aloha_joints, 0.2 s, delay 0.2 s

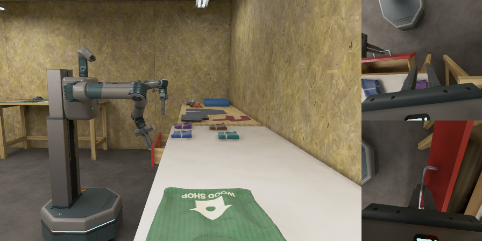R joints 94 12 -125 118 -127 67 30, 537 -26 699, 37 0 -93, 93 -1 37, 12. L joints 94 55 -87 102 100 -88 47, 600 304 911, 0 -18 -98, 0 98 -18, 29. Torso joints 601. Base. Camera 777 -1892 1206, -1 99 -16, 100 1 0
[1.637, 0.959, -1.521, 1.779, 1.743, -1.531, 0.826, 0.23, 1.640, 0.211, -2.188, 2.058, -2.215, 1.174, 0.521, 0.09, 0.601, 0.000, 0.000, 0.000]

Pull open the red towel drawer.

[1.636, 0.960, -1.521, 1.782, 1.741, -1.529, 0.828, 0.23, 1.628, 0.203, -2.171, 2.166, -2.148, 1.201, 0.580, 0.00, 0.602, 0.000, 0.000, 0.000]
